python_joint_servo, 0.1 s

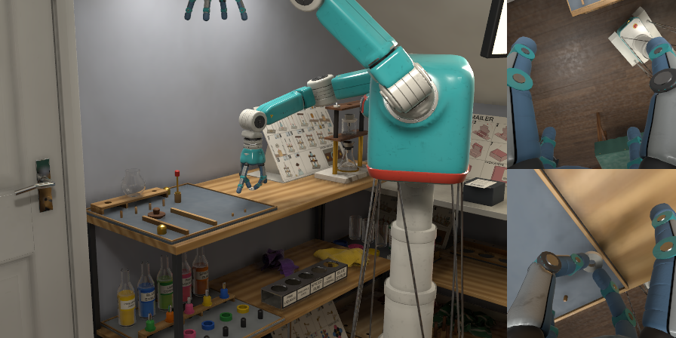R joints 69 36 -78 75 -100 75 70, 518 -176 923, 0 1 -100, -95 30 0, 10, tips 0 -12 122, 76 0 122, 0 11 121, -81 0 120. L joints 138 33 -141 28 -22 115 -79, 503 240 1467, 0 0 -100, 0 -100 0, 126, tips 0 73 123, 73 0 123, 0 -73 123, -73 0 123. Torso joints 560. Base. Camera -21 1856 1493, 25 -94 -24, -97 -26 0
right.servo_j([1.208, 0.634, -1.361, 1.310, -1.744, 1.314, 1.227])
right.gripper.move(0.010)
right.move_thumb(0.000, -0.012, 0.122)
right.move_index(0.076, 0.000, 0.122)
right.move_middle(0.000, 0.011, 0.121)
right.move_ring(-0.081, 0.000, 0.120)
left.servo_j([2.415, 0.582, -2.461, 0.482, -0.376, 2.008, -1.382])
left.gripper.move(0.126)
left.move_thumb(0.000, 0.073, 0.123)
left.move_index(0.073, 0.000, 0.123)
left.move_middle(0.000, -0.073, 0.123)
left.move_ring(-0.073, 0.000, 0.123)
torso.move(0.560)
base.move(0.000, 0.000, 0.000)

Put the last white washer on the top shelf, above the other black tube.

right.servo_j([1.207, 0.731, -1.348, 1.405, -1.726, 1.330, 1.189])
right.gripper.move(0.001)
right.move_thumb(0.000, -0.006, 0.119)
right.move_index(0.075, 0.000, 0.121)
right.move_middle(0.000, 0.002, 0.117)
right.move_ring(-0.085, 0.000, 0.118)
left.servo_j([2.417, 0.584, -2.461, 0.486, -0.376, 2.007, -1.381])
